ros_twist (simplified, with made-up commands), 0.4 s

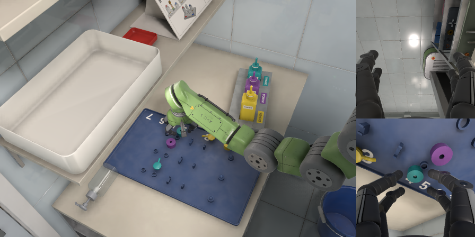R 629 -313 891, 16 -20 -97, 77 64 0, 43, tips 18 -29 146, 18 29 146, -18 29 146, -18 -29 146. L 468 360 963, 0 0 -100, 0 -100 0, 126, tips 18 74 147, 18 -74 147, -18 -74 147, -18 74 147. Base. Camera 189 321 1873, 37 -52 -77, -86 -51 -7

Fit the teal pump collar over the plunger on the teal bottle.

right_twist: {linear: {x: 0.026, y: -0.035, z: -0.050}, angular: {x: 0.00, y: 0.00, z: 0.00}}
right_gripper: {position: 0.043}
right_thumb: {thumb_x: 0.000, thumb_y: 0.000, thumb_z: 0.000}
right_index: {index_x: 0.000, index_y: 0.000, index_z: 0.000}
right_middle: {middle_x: 0.000, middle_y: 0.000, middle_z: 0.000}
right_ring: {ring_x: 0.000, ring_y: 0.000, ring_z: 0.000}
left_twist: {linear: {x: 0.000, y: 0.000, z: 0.000}, angular: {x: 0.00, y: 0.00, z: 0.00}}
left_gripper: {position: 0.126}
left_thumb: {thumb_x: 0.000, thumb_y: 0.000, thumb_z: 0.000}
left_index: {index_x: 0.000, index_y: 0.000, index_z: 0.000}
left_middle: {middle_x: 0.000, middle_y: 0.000, middle_z: 0.000}
left_ring: {ring_x: 0.000, ring_y: 0.000, ring_z: 0.000}
cmd_vel: {linear: {x: 0.000, y: 0.000}, angular: {z: 0.000}}
